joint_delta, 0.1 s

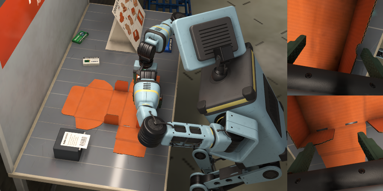R joints 140 32 -92 104 103 -93 -18, 495 -121 888, -1 -1 -100, 100 1 -1, 86. L joints 139 22 -92 106 105 -79 -7, 457 9 871, -3 -19 -98, -100 0 3, 110. Torso joints 267. Base. Camera 338 1303 2213, 8 -71 -70, -98 -17 6

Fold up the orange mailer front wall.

R497503494512486509508501 L471496479483470521483500
